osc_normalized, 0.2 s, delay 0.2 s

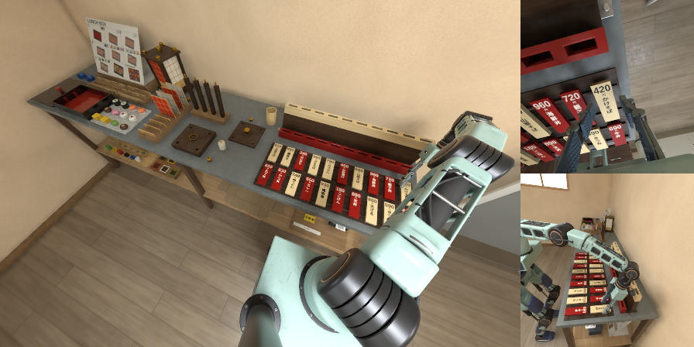R 558 -310 58, -34 0 -94, 1 -100 0, 55. Base. Camera -17 161 718, 49 20 -85, 38 -92 0

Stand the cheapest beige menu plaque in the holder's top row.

[0.004, 0.002, -0.014, 0.000, 0.000, 0.000, 0.20, 0.000, 0.000, 0.000]
